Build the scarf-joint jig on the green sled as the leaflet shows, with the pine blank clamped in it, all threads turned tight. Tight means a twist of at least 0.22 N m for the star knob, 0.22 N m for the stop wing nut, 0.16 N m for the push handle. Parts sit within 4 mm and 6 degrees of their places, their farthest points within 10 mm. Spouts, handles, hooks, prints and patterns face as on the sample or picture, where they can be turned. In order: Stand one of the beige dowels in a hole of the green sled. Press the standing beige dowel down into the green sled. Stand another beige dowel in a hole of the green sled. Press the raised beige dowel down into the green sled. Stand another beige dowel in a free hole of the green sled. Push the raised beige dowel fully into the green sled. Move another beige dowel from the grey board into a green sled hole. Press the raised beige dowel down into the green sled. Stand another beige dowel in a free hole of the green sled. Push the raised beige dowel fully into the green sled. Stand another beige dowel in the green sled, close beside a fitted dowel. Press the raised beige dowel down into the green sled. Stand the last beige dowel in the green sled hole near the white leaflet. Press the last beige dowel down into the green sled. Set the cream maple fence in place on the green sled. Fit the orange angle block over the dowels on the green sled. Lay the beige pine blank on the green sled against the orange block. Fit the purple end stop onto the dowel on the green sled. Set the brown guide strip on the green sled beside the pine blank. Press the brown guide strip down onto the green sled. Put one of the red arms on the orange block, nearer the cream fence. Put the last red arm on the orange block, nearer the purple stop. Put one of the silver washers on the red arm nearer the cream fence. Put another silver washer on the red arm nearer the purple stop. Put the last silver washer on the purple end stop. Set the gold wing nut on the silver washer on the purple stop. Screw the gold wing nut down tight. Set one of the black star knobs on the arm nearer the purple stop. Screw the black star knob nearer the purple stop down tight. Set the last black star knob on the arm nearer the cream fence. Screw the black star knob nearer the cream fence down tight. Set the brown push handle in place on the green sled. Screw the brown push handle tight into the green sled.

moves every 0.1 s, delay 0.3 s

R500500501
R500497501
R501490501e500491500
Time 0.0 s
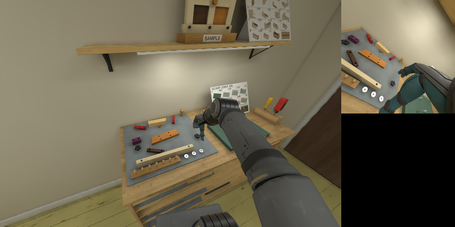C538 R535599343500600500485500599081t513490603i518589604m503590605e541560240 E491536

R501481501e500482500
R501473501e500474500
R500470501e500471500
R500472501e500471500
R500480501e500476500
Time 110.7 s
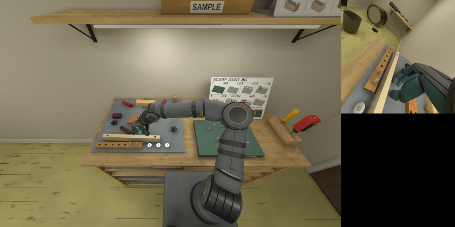C551 R456644332502600499404502529019t513524604i520554605m505555605e558580308 E500549

R489544495
R497533498500500501500
R501519499
R501509500
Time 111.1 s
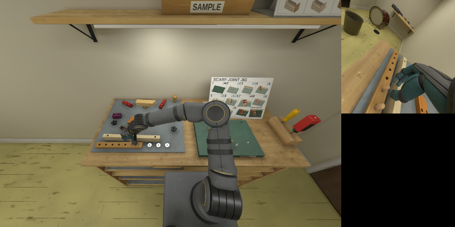C551 R443656326501600500404501526019t513524604i520554605m505555605e542581311 E500549

hold
R501501501
hold
R501500500
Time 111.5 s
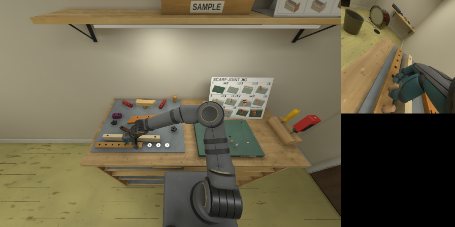C551 R442663326500600500404500526019t513524604i520554605m505555605e539583312 E500549

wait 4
R502499500
hold
hold
hold
R501499500
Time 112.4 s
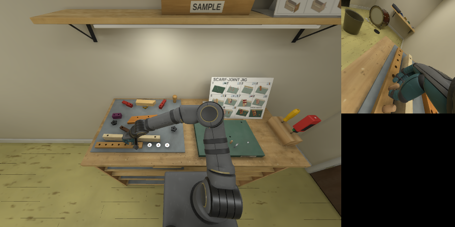C551 R442664326500600500404500526019t513524604i520554605m505555605e539583312 E500549

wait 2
Rt500505500i500495500m500495500
hold
Ri500495500m500495500
Rt500504500i500495500m500495500
Rt500504500i500495500m500495500
Rt500504500i500495500m500495500
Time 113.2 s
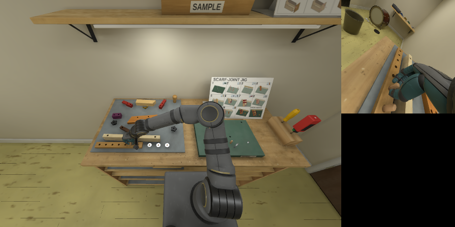C551 R443663326500600500404500526013t513527604i520551605m505552605e539583312 E500549

Ri500494500m500495500
Rt500503499i499499499m500499499
Rt500507497i499498498m500497498
Rt501510496i499498498m500497497
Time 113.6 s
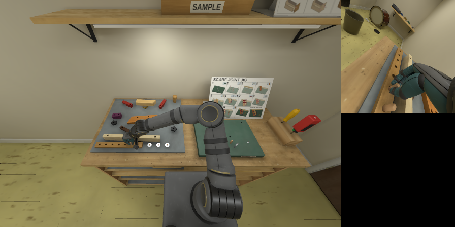C551 R443663326500600500404500526004t513530605i520546606m505547606e539583312 E500549

R501494500t501510497i499496499m500495498
R501485500t501508498i499495499
R502470501i498494498
R503453502t500507498
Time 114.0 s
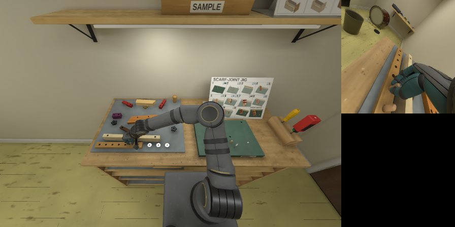C551 R443663326500600500404500526002t513532604i520546605m505546605e539583312 E500549

R509442507e522490493
R518439515500501500500e529493494
R531449525500502500500
R542463535500504500500
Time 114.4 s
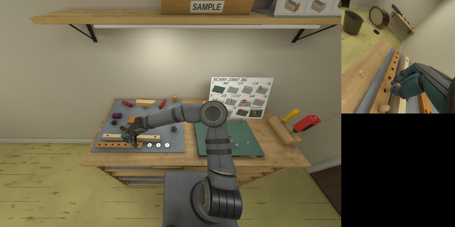C551 R443656326500600500404500527001t513532604i520545606m505546605e542581311 E500549

R549479542500507500500
R553490546500510500500
R555496548500512500500
R556499548500513500500e533508493
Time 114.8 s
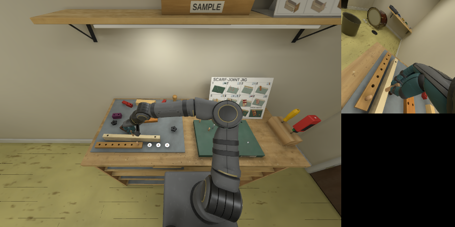C551 R450639332500600500404500528001t513532604i520545605m505545605e551579309 E500549

R556500548500514500500
R556500547500514500500
R557500546500514499500
R558500544500514499500
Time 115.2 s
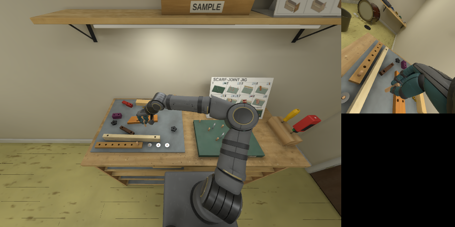C551 R467637347500600500408500539001t513532604i520545605m505545605e563580306 E500549

R561500541500514499500e523507490
R563500537500514500500e525507488
R566499531500514500500e526506485
R568499526500514500500e526504482
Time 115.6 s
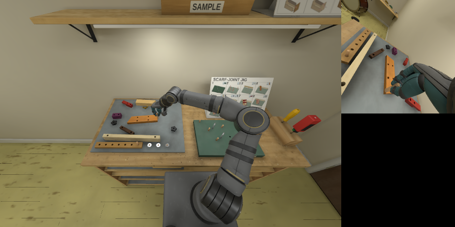C551 R485637362500600500415500553001t513532604i520545605m505545605e571583303 E500549

R570499518500514500500e527502478
R571500512500514500500e527501474
R572500504500514500500e528500469
R572500497500514499500e527499464
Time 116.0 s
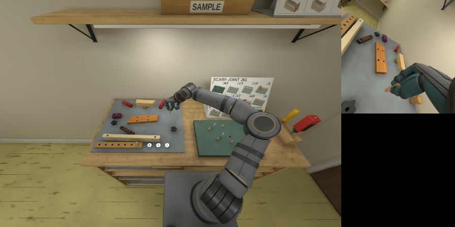C551 R505637372500600500424500565001t513532604i520545605m505545605e579585299 E500549

R571500489500514499500e526497460
R570500483500514499500e524496455
R569500477500514500500e522496451
R567500472500514500500e519497448
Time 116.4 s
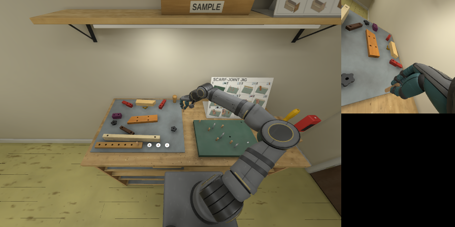C551 R527637375499600500435500576001t513532604i520545605m505545605e588585290 E500549

R565499468499514500500e516498446
R563500465499515500500e513500445
R562500464499515500500
R562500463500514500500
